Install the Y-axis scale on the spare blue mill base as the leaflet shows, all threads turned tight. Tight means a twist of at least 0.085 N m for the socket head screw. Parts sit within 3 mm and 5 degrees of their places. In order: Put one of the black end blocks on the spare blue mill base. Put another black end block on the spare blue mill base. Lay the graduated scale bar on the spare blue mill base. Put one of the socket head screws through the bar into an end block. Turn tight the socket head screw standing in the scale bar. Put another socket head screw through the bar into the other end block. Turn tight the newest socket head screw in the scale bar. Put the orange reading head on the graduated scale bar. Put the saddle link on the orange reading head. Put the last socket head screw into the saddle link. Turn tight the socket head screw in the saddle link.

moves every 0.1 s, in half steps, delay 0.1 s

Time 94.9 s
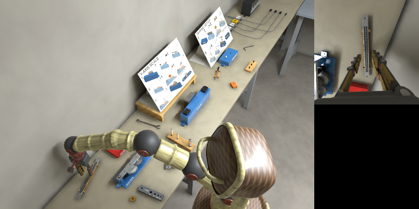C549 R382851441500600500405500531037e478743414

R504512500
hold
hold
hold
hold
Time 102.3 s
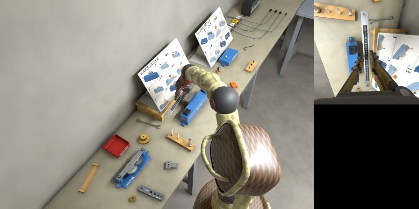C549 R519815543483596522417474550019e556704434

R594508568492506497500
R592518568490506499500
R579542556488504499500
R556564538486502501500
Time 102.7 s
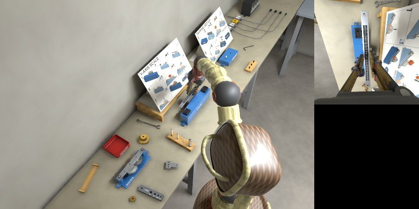C549 R539819559484598514419479556019e561713451

R532574519488500501500
R515564508492500501500
R506546501
R502532496
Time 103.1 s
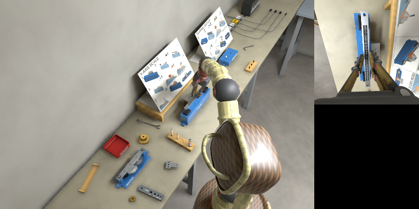C549 R544833562484598507420483557019e563720461

R502518496
hold
hold
R500496498
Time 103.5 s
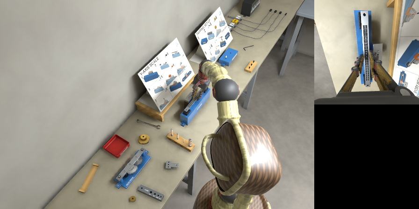C549 R544836562484598508420482557019e563721462

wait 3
R498496496
R499496494
hold
R500494496
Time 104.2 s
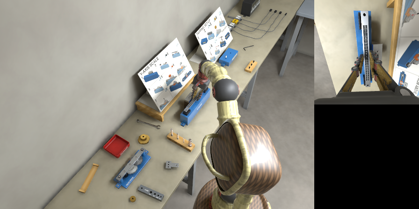C549 R544836562484598508420482557019e562721462

hold
hold
R500502498502500500500
R500508498
R502510498
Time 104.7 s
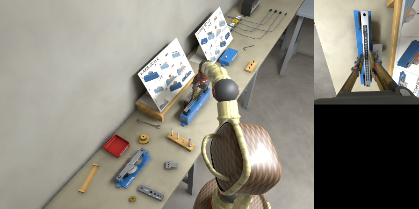C549 R543837562484598508420482557019e562721462

R502508498
hold
R502500498502500500500
hold
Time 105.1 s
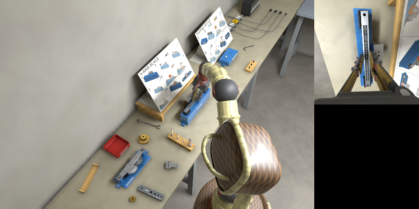C549 R544839562484598509420482557019e562722463

R502500498502500500500
R502498496
R503498494500500498500
R503496494497500494500
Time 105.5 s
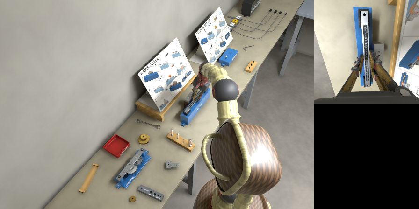C549 R544839562484598510420481556019e563722462

R500496496493500489500
R498498498489500485500
R496500500489500485500
R496498500489500485500
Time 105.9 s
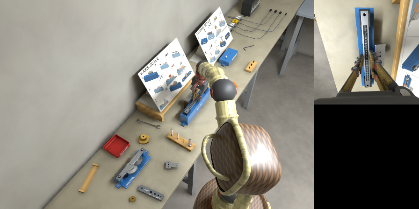C549 R544840562492600504418491557019e561723464

R498498500491500487500
R500498498495500491500
R500498498
hold
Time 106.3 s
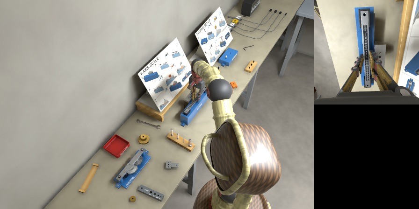C549 R543840562499600499418500557019e557727468

hold
R500498498500500500510
R500498498500500500506
hold
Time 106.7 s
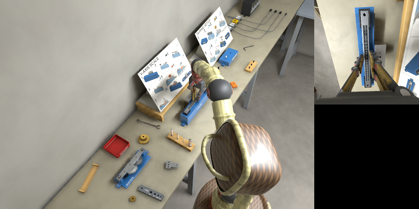C549 R543840562499600499418500557019e557727468

hold
hold
hold
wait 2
R500476496
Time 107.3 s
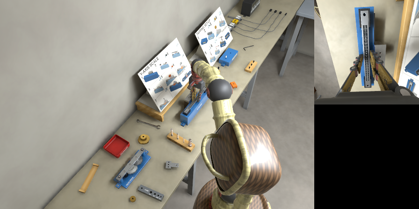C549 R543840562499600499418500557025e557727468

R500456498502498500500
R504432502506492501500
R508428505512480499500
R514440516524464498500
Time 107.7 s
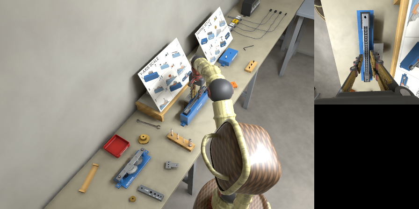C549 R544832563499600501416499554025e558724465

R518464524532450497500
R519482528537444496500
R519486528539442492500
R519488526537446490500
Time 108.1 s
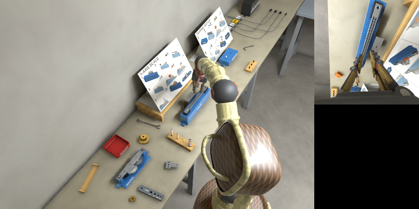C549 R547826568497597522403492522025e560717457

R518488524535452488500
R514492518527464489500
R509494511519476490500
R504494504511488495500
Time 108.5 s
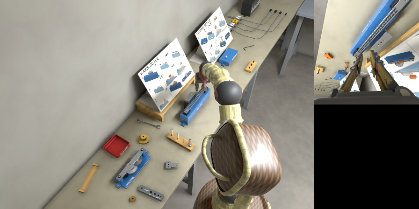C549 R550824573494591542400498491025e563713451

hold
hold
hold
B500499500
B499494500
